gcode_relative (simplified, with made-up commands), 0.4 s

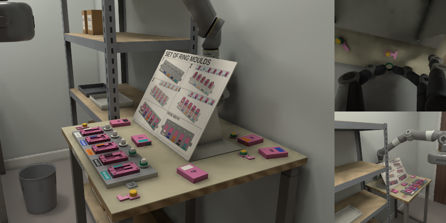R 762 94 73, 6 2 -100, -15 99 1, 14, tips 0 -22 158, 30 106 172, 0 15 161, -30 101 173. Base. Camera 95 -827 376, 45 85 -28, 89 -46 0

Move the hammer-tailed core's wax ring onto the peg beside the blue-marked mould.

G91 G1 X9.0 Y2.1 Z76.4 A0.2 B-0.4 C11.7 S0.0
